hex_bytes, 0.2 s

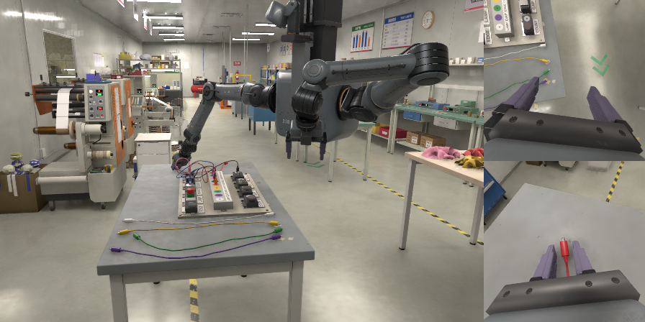R -391 569 2111, -47 70 53, 75 0 66, 33. L 208 267 1158, 9 87 49, 98 0 -18, 94. Base. Camera 1408, 0 24 97, 100 -1 0

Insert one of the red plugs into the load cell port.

800800800800800800FFF800800800800800800000800800800
